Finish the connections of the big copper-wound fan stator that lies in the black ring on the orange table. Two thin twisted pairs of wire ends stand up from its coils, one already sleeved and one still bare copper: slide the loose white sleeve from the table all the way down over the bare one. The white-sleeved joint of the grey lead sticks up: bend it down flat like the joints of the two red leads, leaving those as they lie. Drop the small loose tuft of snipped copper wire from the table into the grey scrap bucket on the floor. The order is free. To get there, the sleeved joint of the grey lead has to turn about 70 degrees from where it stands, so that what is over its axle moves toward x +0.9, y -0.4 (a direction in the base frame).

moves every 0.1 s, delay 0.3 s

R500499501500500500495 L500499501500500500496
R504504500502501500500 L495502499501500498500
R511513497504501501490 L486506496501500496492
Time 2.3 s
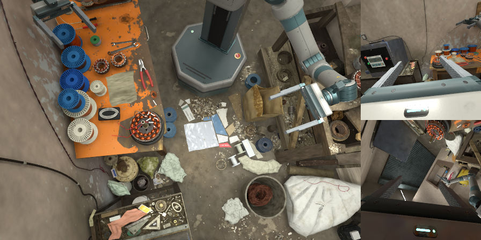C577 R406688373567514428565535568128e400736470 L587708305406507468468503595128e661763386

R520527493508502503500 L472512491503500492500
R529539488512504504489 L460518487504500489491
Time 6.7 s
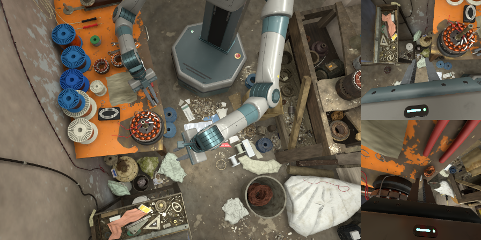C577 R465787342532581451584500554013e426763452 L493753272457589486469500595030e584724331

hold
hold
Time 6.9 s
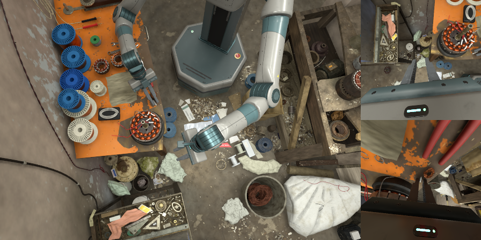C577 R465788342532581451584500554013e426763453 L493752272457589486469500595030e584724331

R500500501
R500500501500500500495
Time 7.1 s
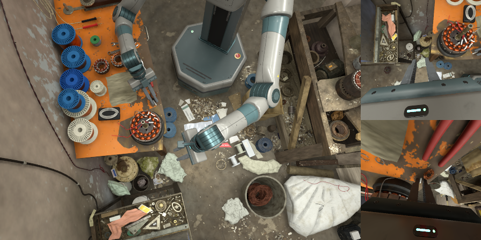C577 R464788343532581451584500554013e425763454 L493753272457589486469500595030e584724331

hold
hold
hold
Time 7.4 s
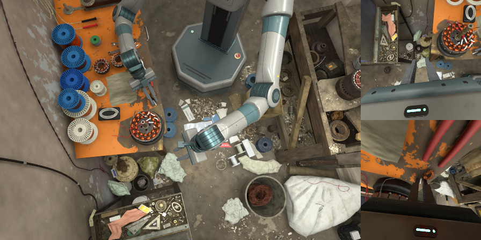C577 R464788343532581451584500554013e425763454 L493753272457589486469500595030e584724331

hold
hold
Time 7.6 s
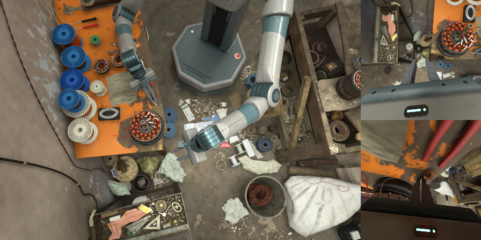C577 R464788343532581451584500554006e425763454 L493753272457589486469500595030e584724331

R500500501500500500494
hold
R501500501
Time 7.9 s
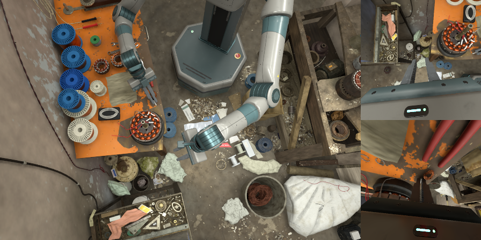C577 R464788343532581451584500554006e425763454 L493753272457589486469500595030e584724331

hold
hold
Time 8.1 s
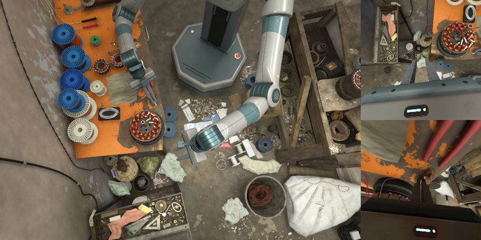C577 R464788343532581451584500554004e425763454 L493753272457589486469500595030e584724331

hold
R501490501499499502500e501498496
R500480500498497504500e499493492
R500469497497494509500
R499465495496492513500
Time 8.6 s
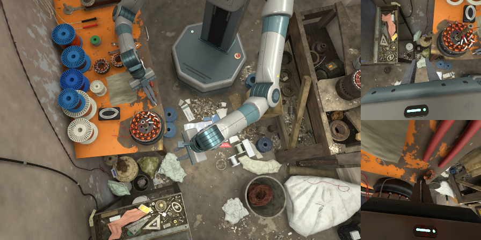C577 R464788343532581450584500554004e425763455 L493753272457589486469500595030e584724331

R500464492495490516500
R499465491495489518500
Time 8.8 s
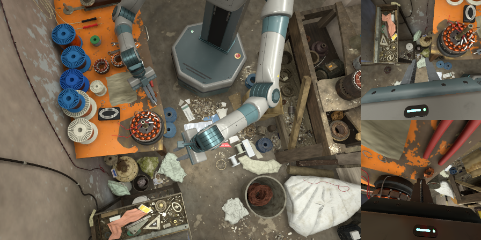C577 R464786343531581450583502555004e425763454 L493753272457589486469500595030e584724331

R500466490495489519500
R500466488495488519500
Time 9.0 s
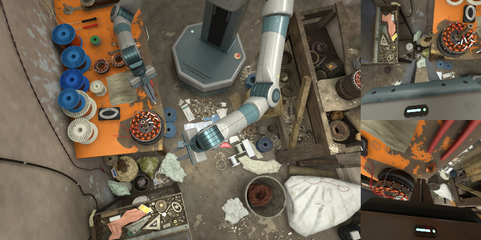C577 R464779342526582449579511560004e424759451 L493753272457589486469500595030e584724331

R500467486495488519500
R500469483495488519500
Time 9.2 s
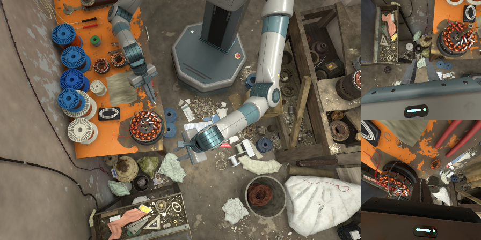C577 R464773340521583449573521564004e422755447 L493753272457589486469500595030e584724331

R501473481496488520500
R502476479496488520500
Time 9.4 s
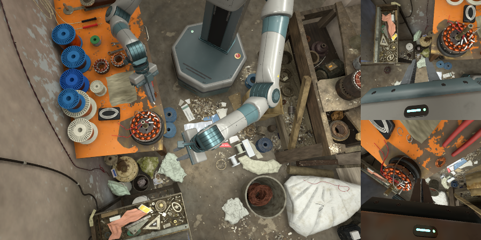C577 R464767338515584447566531568004e421750443 L493753272457589486469500595030e584724331

R502481480498488520500
R501485482500489520500
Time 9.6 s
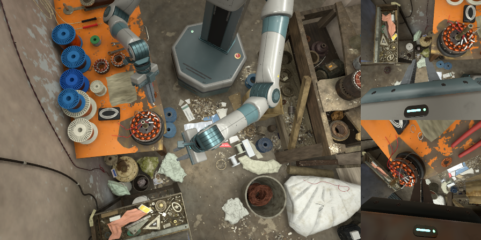C577 R464762335509584446557540572004e420745439 L493753272457589486469500595030e584724331

R501488483502489520500
R501490483503489520500
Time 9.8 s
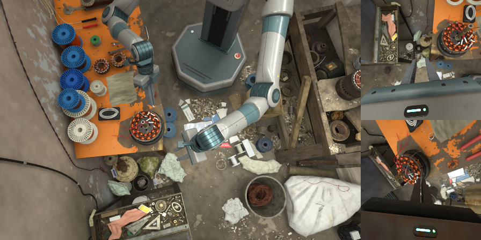C577 R464759331503583445546548575004e421740434 L493753272457589486469500595030e584724331

R501491482503489520500e513477475
R501491481503489520500e515479476
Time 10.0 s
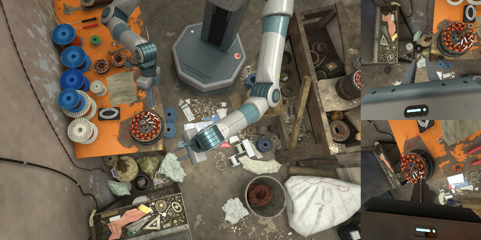C577 R464756328497584445535552578004e422736430 L493753272457589486469500595030e584724331

R501492479503489520500
R502491478502488520500
